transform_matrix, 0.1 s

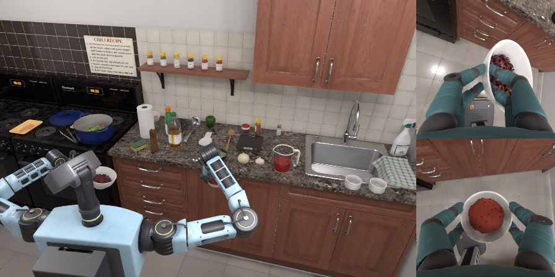R 471 -370 279, 41 -11 -91, -25 -97 0, 70, tips 19 -41 131, 19 45 131, -19 44 131, -19 -42 131. L 539 290 200, 54 -24 -80, 9 -94 34, 0, tips 18 8 130, 19 -5 129, -19 -8 129, -19 6 130. Base. Camera -646 -469 1161, 86 10 -51, 12 -99 0
right matrix: 0.877 -0.253 0.408 0.471 -0.229 -0.967 -0.108 -0.370 0.422 0.001 -0.907 0.279; gripper: 0.070; thumb: 0.019 -0.041 0.131; index: 0.019 0.045 0.131; middle: -0.019 0.044 0.131; ring: -0.019 -0.042 0.131
left matrix: 0.836 0.087 0.542 0.539 0.254 -0.937 -0.241 0.290 0.487 0.339 -0.805 0.200; gripper: 0.000; thumb: 0.018 0.008 0.130; index: 0.019 -0.005 0.129; middle: -0.019 -0.008 0.129; ring: -0.019 0.006 0.130
base: 0.000 0.000 0.000

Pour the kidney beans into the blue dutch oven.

right matrix: 0.877 -0.253 0.409 0.470 -0.229 -0.967 -0.108 -0.370 0.423 0.001 -0.906 0.280; gripper: 0.055; thumb: 0.019 -0.013 0.126; index: 0.022 0.000 0.120; middle: -0.016 0.000 0.119; ring: -0.016 0.001 0.119
left matrix: 0.834 0.086 0.545 0.537 0.258 -0.934 -0.248 0.289 0.487 0.348 -0.801 0.202; thumb: 0.018 -0.017 0.115; index: 0.019 0.028 0.104; middle: -0.019 0.026 0.105; ring: -0.019 -0.029 0.103
base: 0.028 0.011 0.016
